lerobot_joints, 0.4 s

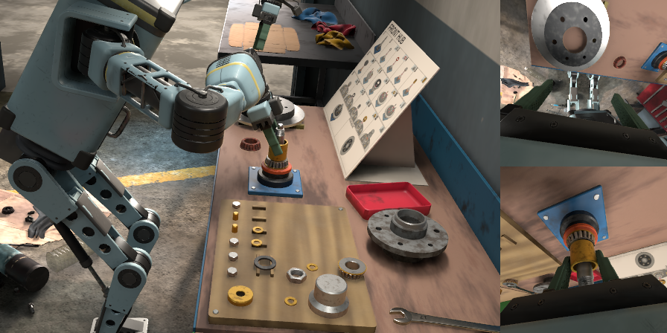R joints 108 53 -83 134 -123 92 87, 466 -213 85, 46 -6 -89, 14 99 0, 44. L joints 138 57 -95 110 -56 92 -123, 420 227 209, -23 -27 -94, 5 -96 27, 110. Torso joints 380. Base. Camera 346 -1474 654, 4 89 -45, 100 -1 7
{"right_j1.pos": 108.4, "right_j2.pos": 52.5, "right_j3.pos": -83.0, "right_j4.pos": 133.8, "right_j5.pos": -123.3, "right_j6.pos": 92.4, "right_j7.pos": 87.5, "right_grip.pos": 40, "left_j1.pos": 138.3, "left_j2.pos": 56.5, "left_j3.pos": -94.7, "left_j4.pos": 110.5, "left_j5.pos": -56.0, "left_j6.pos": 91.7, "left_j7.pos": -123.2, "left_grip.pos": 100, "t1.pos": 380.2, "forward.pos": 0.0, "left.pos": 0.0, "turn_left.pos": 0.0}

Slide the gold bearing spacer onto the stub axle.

{"right_j1.pos": 108.4, "right_j2.pos": 52.5, "right_j3.pos": -83.0, "right_j4.pos": 133.8, "right_j5.pos": -123.3, "right_j6.pos": 92.4, "right_j7.pos": 87.5, "right_grip.pos": 53, "left_j1.pos": 138.3, "left_j2.pos": 56.6, "left_j3.pos": -94.7, "left_j4.pos": 110.5, "left_j5.pos": -56.0, "left_j6.pos": 91.6, "left_j7.pos": -123.2, "left_grip.pos": 100, "t1.pos": 380.2, "forward.pos": 0.0, "left.pos": -0.1, "turn_left.pos": 0.0}
